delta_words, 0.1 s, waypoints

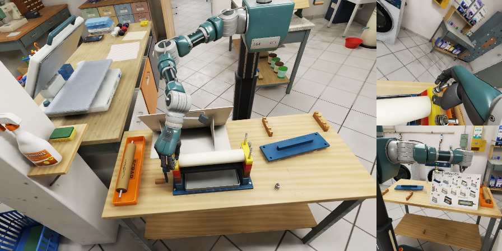R -113 593 409, -2 100 -5, -46 -5 -89, 28, tips 15 26 125, 24 69 126, 7 68 125, -10 41 64, -21 39 57. Base. Camera 1630, -7 71 70, 100 10 0

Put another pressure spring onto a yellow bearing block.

R up 30 open 1t500499500i500500500m500500500r500500502l500500501 B500500500
